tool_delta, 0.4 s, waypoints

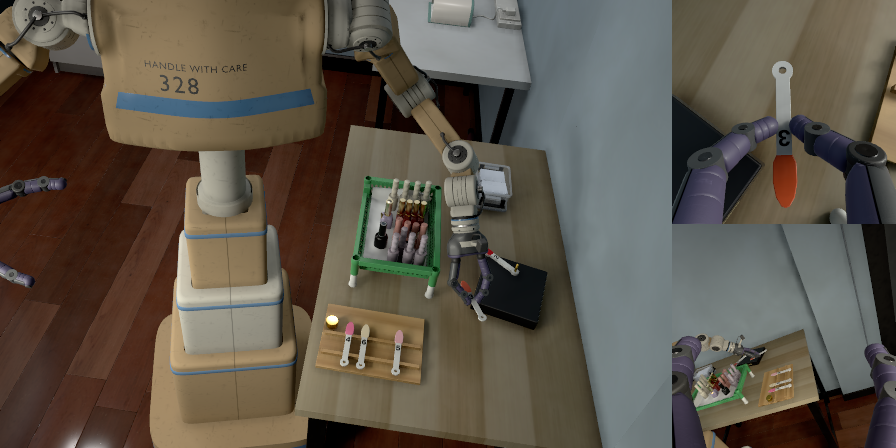R -373 645 639, 99 7 -9, -11 43 -90, 126, tips 0 -74 146, 0 74 147. L 372 1044 893, 17 77 -61, -96 0 -27, 8, tips 0 12 146, 0 -12 147. Base. Camera 1123, 5 69 73, 100 -7 0

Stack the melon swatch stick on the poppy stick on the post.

R500500500 L459426457515500481492t500494498i500508497 B500500500
